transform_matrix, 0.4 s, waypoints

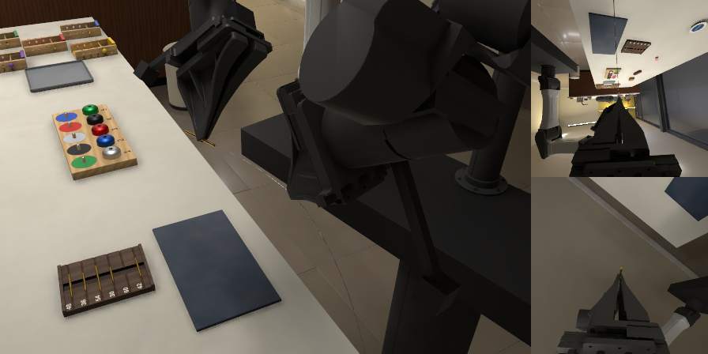R 450 -106 283, 40 73 -56, -84 5 -53, 2. L 447 52 283, 5 -85 -53, 100 6 -1, 0. Camera 702 325 545, -52 -65 -55, -78 63 0
right matrix: 0.362 -0.844 0.396 0.450 -0.684 0.047 0.728 -0.106 -0.633 -0.534 -0.560 0.283; gripper: 0.002
left matrix: -0.039 0.998 0.051 0.447 0.524 0.063 -0.849 0.052 -0.851 -0.006 -0.525 0.283; gripper: 0.000

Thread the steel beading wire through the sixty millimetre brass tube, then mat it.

right matrix: 0.373 -0.828 0.419 0.450 -0.693 0.052 0.719 -0.107 -0.617 -0.558 -0.554 0.283; gripper: 0.000
left matrix: -0.039 0.998 0.050 0.447 0.524 0.063 -0.849 0.052 -0.851 -0.007 -0.526 0.282
